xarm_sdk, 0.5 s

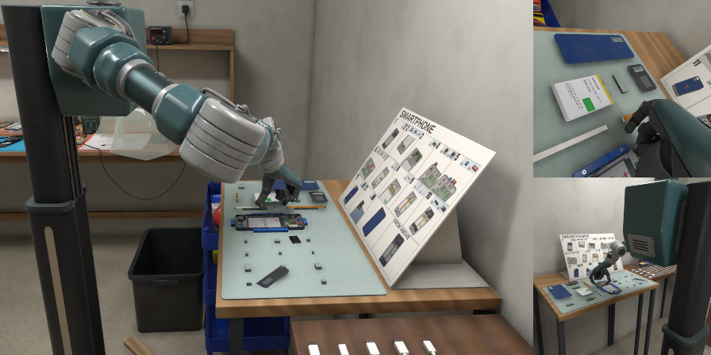R 417 1 880, -16 4 -99, 79 60 -10, 38, tips 15 11 114, 15 84 115, 7 44 74, -10 40 66, -22 40 59. Base. Camera 308 -979 1306, 9 94 -33, 100 -8 2
arm.set_servo_cartesian([416.9, 1.0, 880.2, -174.0, -7.7, 126.5])
arm.set_gripper_position(337)
arm.move_thumb(14.7, 10.7, 113.8)
arm.move_index(15.1, 83.7, 115.0)
arm.move_middle(6.5, 43.8, 73.8)
arm.move_ring(-9.7, 40.1, 65.5)
arm.move_little(-21.7, 39.5, 59.2)
base.move(0.0, 0.0, 0.0)

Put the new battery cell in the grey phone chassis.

arm.set_servo_cartesian([410.2, 83.1, 878.1, -178.7, -7.4, 172.1])
arm.set_gripper_position(341)
arm.move_thumb(14.4, 10.4, 114.1)
arm.move_middle(6.5, 43.8, 73.4)
arm.move_ring(-9.8, 40.1, 65.0)
arm.move_little(-21.5, 39.5, 59.2)
base.move(0.0, -0.1, 0.0)
